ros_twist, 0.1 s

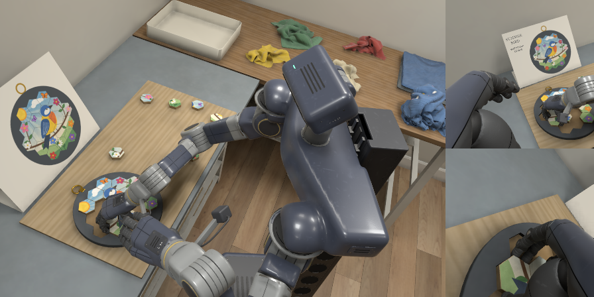R 519 4 37, 0 2 -100, 99 14 1, 44, tips 14 14 124, 24 73 126, 6 73 126, -10 42 57, -22 41 52. L 377 217 384, -2 -50 -87, -89 41 -21, 96, tips 15 12 123, 21 -106 124, 4 -106 125, -13 -107 122, -28 -104 102. Base. Camera 345 646 1122, -11 -67 -73, -99 2 13

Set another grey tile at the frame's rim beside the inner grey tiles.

right_twist: {linear: {x: 0.000, y: 0.000, z: 0.000}, angular: {x: 0.00, y: 0.00, z: 0.00}}
right_gripper: {position: 0.029}
right_thumb: {thumb_x: -0.001, thumb_y: -0.031, thumb_z: 0.007}
right_index: {index_x: 0.008, index_y: 0.018, index_z: 0.006}
right_middle: {middle_x: 0.001, middle_y: 0.019, middle_z: 0.009}
right_ring: {ring_x: 0.000, ring_y: 0.000, ring_z: 0.000}
right_little: {little_x: 0.000, little_y: 0.000, little_z: 0.000}
left_twist: {linear: {x: 0.000, y: 0.000, z: 0.000}, angular: {x: 0.00, y: 0.00, z: 0.00}}
left_gripper: {position: 0.096}
left_thumb: {thumb_x: 0.000, thumb_y: 0.000, thumb_z: 0.000}
left_index: {index_x: 0.000, index_y: 0.000, index_z: 0.000}
left_middle: {middle_x: 0.000, middle_y: 0.000, middle_z: 0.000}
left_ring: {ring_x: 0.000, ring_y: 0.000, ring_z: 0.000}
left_little: {little_x: 0.000, little_y: 0.000, little_z: 0.000}
cmd_vel: {linear: {x: 0.000, y: 0.000}, angular: {z: 0.00}}
